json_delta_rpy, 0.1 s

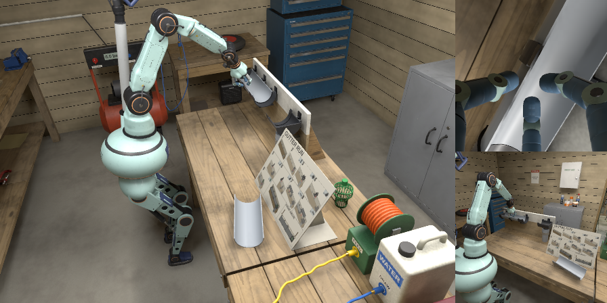R 547 140 266, 41 30 -86, 90 -1 43, 22, tips 0 -22 145, 15 10 146, -14 9 146. Base. Camera 27 -1544 1068, 18 79 -58, 96 -27 -6

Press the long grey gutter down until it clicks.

{"arm": {"position": {"x": 8.4, "y": 5.2, "z": 1.1}, "rotation": {"roll": -3.8, "pitch": 2.6, "yaw": 3.9}, "grip": 0.20, "thumb": {"thumb_x": 0.0, "thumb_y": 1.5, "thumb_z": -0.3}}}
